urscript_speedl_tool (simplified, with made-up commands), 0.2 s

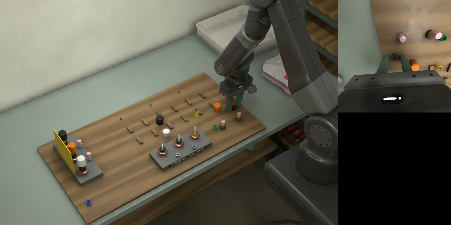R 227 1282 1334, 0 100 0, -83 0 -56, 33. Base. Camera 2091, 0 70 71, 100 0 0

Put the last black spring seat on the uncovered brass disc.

speedl(in_tool([0.001, -0.002, 0.020, 0.00, 0.00, 0.00]), a=5)
rq_move(178)
set_base([0.000, 0.000, 0.00])
